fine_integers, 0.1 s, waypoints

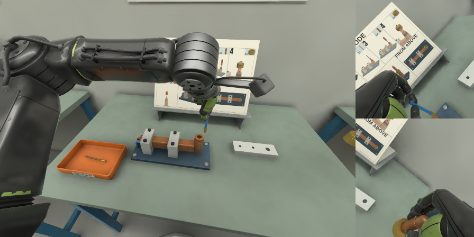R 395 -417 1085, 0 0 -100, 100 2 0, 12, tips 15 32 124, 24 60 125, 6 58 125, -10 43 56, -22 41 51. L 423 -30 1052, 7 -2 -100, -96 27 -7, 0, tips 17 -37 106, 19 -53 108, 6 -45 63, -10 -42 56, -22 -42 51. Base. Head 9 41. Camera 104 10 1310, 74 11 -66, 15 -99 0
39536,-41735,108511,-22011,-22356,-10,1165,1473,3234,12423,2362,5961,12519,586,5837,12529,-1006,4258,5585,-2190,4145,5089,42253,-3035,105208,-18721,24636,-857,0,1749,-3657,10573,1936,-5272,10769,630,-4466,6300,-983,-4232,5576,-2195,-4169,5101,0,0,0,1509,7210

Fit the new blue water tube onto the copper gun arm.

39469,-41682,108510,-22129,-22327,65,0,1622,4530,12026,2171,4932,12174,674,5479,12412,-1054,4208,5613,-2128,4100,5135,41845,-1681,104208,-18965,24465,-814,0,1843,-4231,10257,2027,-4704,10452,631,-4473,6301,-991,-4248,5544,-2127,-4086,5171,63,-70,11,1483,7191
